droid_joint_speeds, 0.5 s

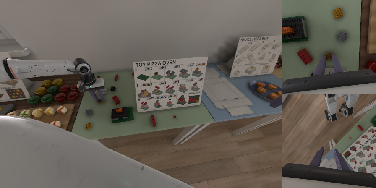R joints 129 60 -104 106 -66 104 -106, 400 -301 318, 0 0 -100, 46 89 0, 44. L joints 92 75 -113 104 -95 70 -118, 402 414 22, 0 0 -100, -53 85 0, 25. Torso joints 308. Base. Head 20 50. Camera 143 27 532, 60 22 -77, 34 -94 0

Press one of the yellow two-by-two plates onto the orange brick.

[0.00, 0.00, 0.00, 0.00, 0.00, 0.00, 0.00, 0.65, 0.11, -0.01, 0.12, 0.42, -0.02, 0.24, 0.39, 0.90, 0.000, 0.000, 0.000, 0.000, 0.00, 0.00]
